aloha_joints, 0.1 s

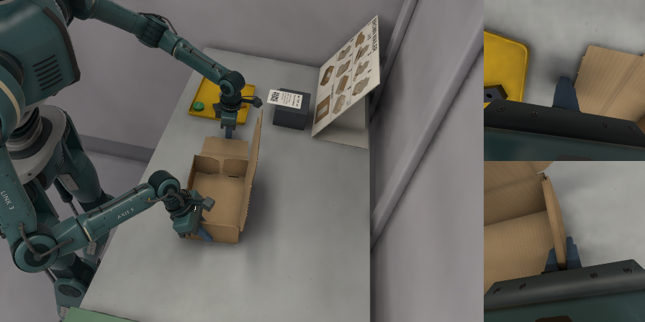R joints 17 22 -42 98 6 -72 45, 487 -139 28, 53 0 -85, -2 -100 -1, 9. L joints 42 36 -57 73 52 -81 30, 498 272 12, 1 3 -100, -1 -100 -3, 0. Torso joints 494. Base. Camera 552 -803 1016, 0 69 -72, 99 9 8
[0.738, 0.622, -1.001, 1.278, 0.913, -1.407, 0.516, 0.00, 0.294, 0.380, -0.734, 1.703, 0.096, -1.260, 0.793, 0.08, 0.494, 0.000, 0.000, 0.000]

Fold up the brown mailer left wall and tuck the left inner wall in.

[0.743, 0.607, -1.018, 1.279, 0.913, -1.402, 0.536, 0.00, 0.285, 0.382, -0.737, 1.699, 0.083, -1.243, 0.801, 0.00, 0.494, 0.000, 0.000, 0.000]
